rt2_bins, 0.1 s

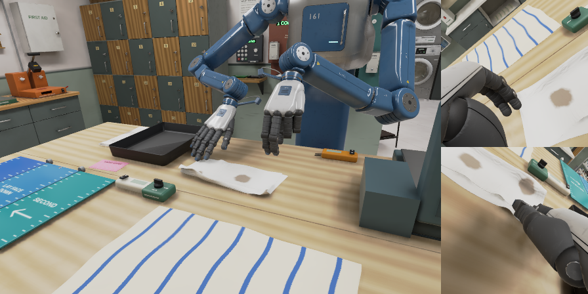R 550 -306 -13, 0 0 -100, 98 -17 0, 42, tips 78 147 106, 38 204 137, 6 218 145, -25 205 138, -56 174 121. L 696 -51 111, -1 1 -100, -100 0 1, 70, tips 21 -21 176, 33 -112 178, 9 -112 178, -14 -57 94, -30 -56 85. Camera 1476 151 417, -83 -42 -37, -44 90 -4

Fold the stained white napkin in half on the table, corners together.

0 126 128 128 128 128 128 176 128 128 128 128 128 128 128 128 128 128 128 128 128 128 128 128 128 128 128 128 128 123 128 128 128 128 128 128 128 128 128 128 128 128 128 128 128
